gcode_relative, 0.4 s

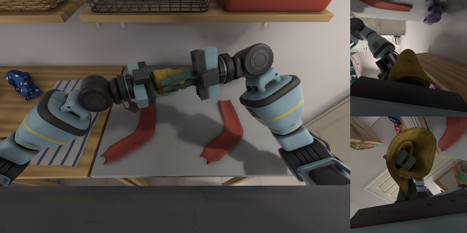R 438 20 239, -21 97 -14, -40 -22 -89, 3. L 493 -3 211, 34 -94 -7, 92 31 24, 3. Base. Head 0 56. Camera 190 0 466, 56 0 -83, 0 -100 0

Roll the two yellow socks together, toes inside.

T1 G91 G1 X-0.8 Y0.1 Z0.0 A0.0 B0.0 C0.0 S0.3
T2 G91 G1 X0.0 Y0.0 Z0.0 A0.0 B0.0 C0.0 S0.0
